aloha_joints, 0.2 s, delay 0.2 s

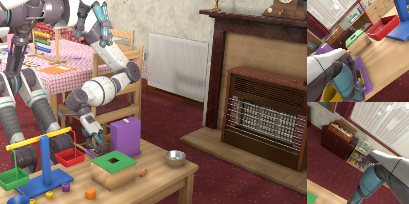R joints 119 44 -61 106 -116 97 -127, 773 -166 602, 0 0 -100, 100 0 0, 119, tips 21 -14 152, 30 130 154, 6 130 155. L joints 45 42 -71 128 -21 -83 71, 460 78 23, 17 12 -98, -98 7 -16, 29, tips 24 -24 133, 24 -92 135, 8 -54 93. Torso joints 376. Camera 1652 -809 784, -65 68 -33, 71 70 3
[0.783, 0.725, -1.247, 2.227, -0.367, -1.452, 1.247, 0.24, 0.024, -0.024, 0.133, 0.024, -0.092, 0.135, 0.008, -0.054, 0.093, 2.084, 0.768, -1.065, 1.851, -2.025, 1.691, -2.212, 1.00, 0.021, -0.014, 0.152, 0.030, 0.130, 0.154, 0.006, 0.130, 0.155, 0.376]

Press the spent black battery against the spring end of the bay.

[0.786, 0.723, -1.245, 2.232, -0.361, -1.463, 1.238, 0.25, 0.024, -0.024, 0.133, 0.024, -0.092, 0.135, 0.009, -0.054, 0.093, 2.085, 0.768, -1.065, 1.851, -2.025, 1.691, -2.212, 1.00, 0.021, -0.014, 0.152, 0.030, 0.130, 0.154, 0.006, 0.130, 0.155, 0.376]
